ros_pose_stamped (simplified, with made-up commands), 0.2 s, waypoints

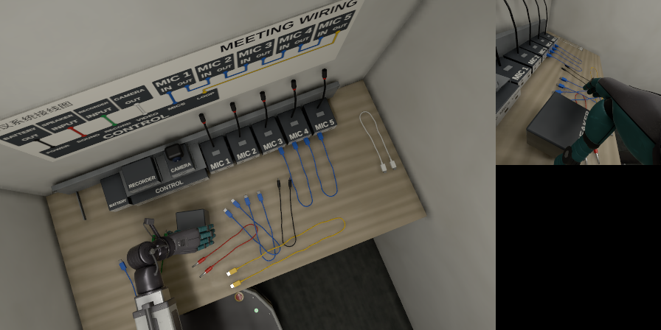R 560 -182 191, 20 -6 -98, -30 -95 0, 93, tips 14 -25 115, 21 118 109, 4 120 113, -12 121 110, -29 115 88. Base. Camera 479 -358 1404, 17 -7 -98, -42 -91 0
pose: {position: {x: 0.5604, y: -0.1816, z: 0.1910}, orientation: {x: 0.983, y: -0.151, z: 0.106, w: 0.015}}
gripper: {position: 0.0931}
thumb: {thumb_x: 0.0143, thumb_y: -0.0251, thumb_z: 0.1149}
index: {index_x: 0.0212, index_y: 0.1185, index_z: 0.1095}
middle: {middle_x: 0.0041, middle_y: 0.1201, middle_z: 0.1134}
ring: {ring_x: -0.0125, ring_y: 0.1207, ring_z: 0.1099}
little: {little_x: -0.0293, little_y: 0.1153, little_z: 0.0875}
base: {forward: 0.0000, left: 0.0000, turn_left: 0.000}

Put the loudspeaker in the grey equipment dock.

pose: {position: {x: 0.5640, y: -0.1820, z: 0.1869}, orientation: {x: 0.983, y: -0.151, z: 0.105, w: 0.015}}
thumb: {thumb_x: 0.0150, thumb_y: -0.0253, thumb_z: 0.1146}
index: {index_x: 0.0212, index_y: 0.1189, index_z: 0.1092}
middle: {middle_x: 0.0041, middle_y: 0.1201, middle_z: 0.1130}
ring: {ring_x: -0.0126, ring_y: 0.1211, ring_z: 0.1097}
little: {little_x: -0.0291, little_y: 0.1156, little_z: 0.0879}
base: {forward: 0.0002, left: 0.0005, turn_left: 0.000}
